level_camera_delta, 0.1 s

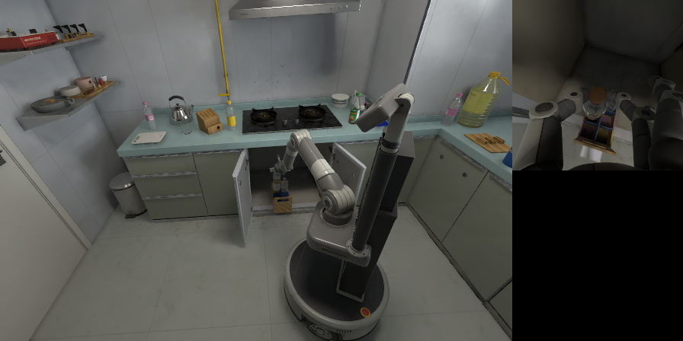R 110 1132 1568, -19 64 74, 96 -3 28, 23, tips 0 -25 175, 30 95 176, 0 21 178, -30 99 175. Base. Camera 1605, -3 59 81, 100 6 0

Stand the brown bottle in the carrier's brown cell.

R499512499500500500485t500524490i500500500m500462481
